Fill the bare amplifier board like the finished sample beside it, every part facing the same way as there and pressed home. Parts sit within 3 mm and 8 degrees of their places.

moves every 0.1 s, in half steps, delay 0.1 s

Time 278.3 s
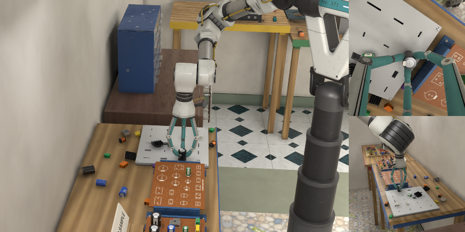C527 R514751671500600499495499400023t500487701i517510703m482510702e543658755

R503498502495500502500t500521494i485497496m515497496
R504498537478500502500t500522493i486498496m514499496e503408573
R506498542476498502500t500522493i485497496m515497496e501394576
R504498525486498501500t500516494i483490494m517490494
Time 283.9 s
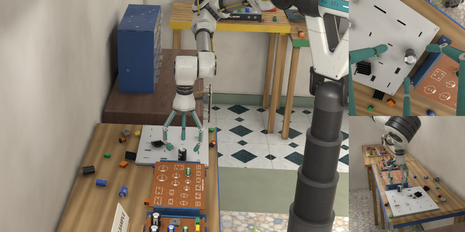C527 R514745673500600498495498400090t500448699i544526700m455526700e538645759

hold
hold
hold
Rt500479500i519511499m481511499
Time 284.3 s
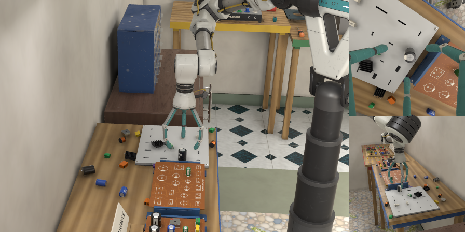C527 R514743672500600500495500400090t500448699i544526700m455526700e537646758

Rt500486501
Rt500488501i517510499m483509499
Rt500492502i510506500m490506500
Rt500491501i507504501m493504500
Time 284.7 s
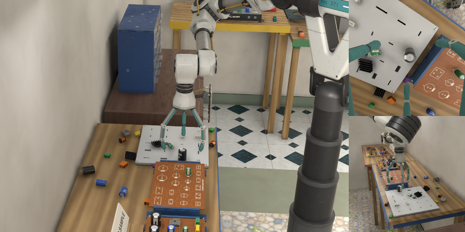C527 R514743672500600500495500400131t500432700i564537699m436537699e537646758

Rt500490501
Rt500489500
Rt500489499
Rt500489499
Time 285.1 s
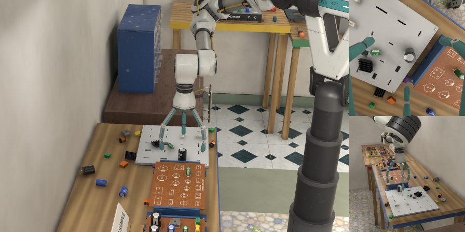C527 R514743672500600500495500400150t500417702i570540700m430540699e537646758

Rt500489498
Rt500492499
hold
hold
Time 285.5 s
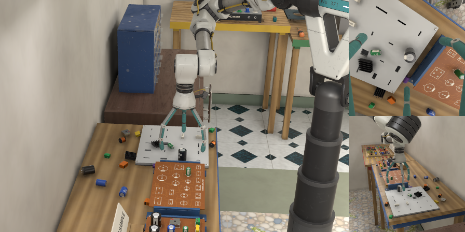C527 R514743672500600500495500400159t500404700i570540700m430540699e537646758

R507480495505496503500
R511462485510490506500
R509454464522478515500
R506458444534468521500
R514468423541462525500
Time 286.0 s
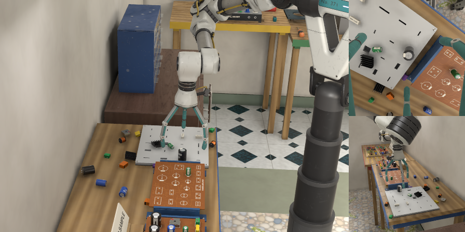C527 R515739671496600505500505400159t500404700i570540700m430540699e536650755

R522476409545460526500e478620340
R538482416543464522500e451560348
R550486441538470519500e420488374
R556492470533476514500e403434395
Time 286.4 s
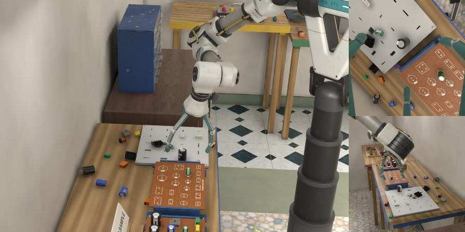C527 R517735658480594526520530407159t500404700i570540700m430540699e532669730

R560498491529480510500e404412397
R562502496530480508500e413410382
R564506493535478508500e425414349
R564508488541476509500e446424320
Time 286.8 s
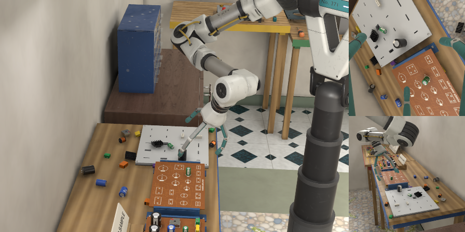C527 R526733654468586539529548417159t500404700i570540700m430540699e516658710

R564510481545476510500e474436294
R564514468554474510500e512454268
R563522453563470510500e553474252
R563532441571470508500e598496250
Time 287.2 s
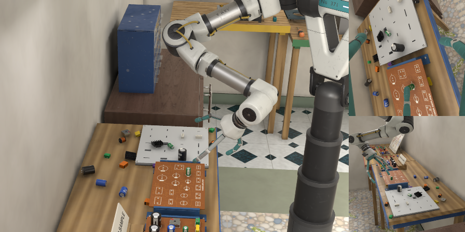C527 R536735652456572554537569438159t500404700i570540700m430540699e511648675

R563540437576472508500e637514270
R558544443573478505500e653528311
R545544452564482504500e654536358
R527542465548488500500e626538408
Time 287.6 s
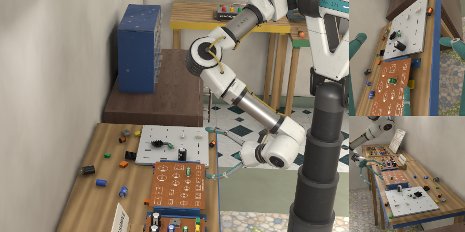C527 R545740643442541571540589480159t500404700i570540700m430540699e531650634

R509538475534494501500e594534448
R501526487519496499500e555524476
Re527512490
hold
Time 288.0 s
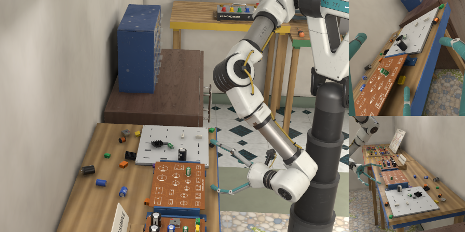C527 R547745639439523576539592505159t500404700i570540700m430540699e550656622

hold
hold
hold
R493498501
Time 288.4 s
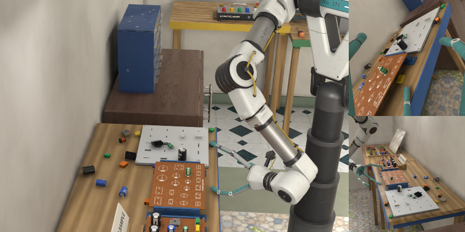C527 R547746639438522575540591506159t500404700i570540700m430540699e551656622

R482498499499502502500
R469498501
R461498501
R457498503500500500500
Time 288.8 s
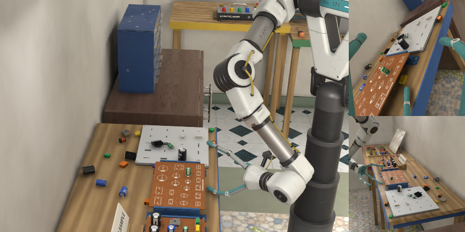C527 R544746639439522576540592505159t500404700i570540700m430540699e549656622

R455498502
R457498503
R458498501
R462498502
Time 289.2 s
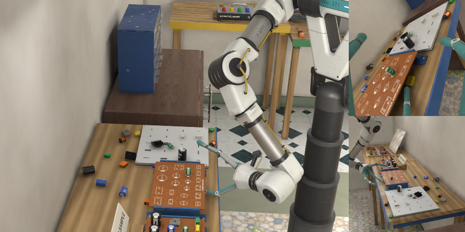C527 R536746639439522576540592505159t500404700i570540700m430540699e546654624

R469496501
R477496501
R483498502
R490498501
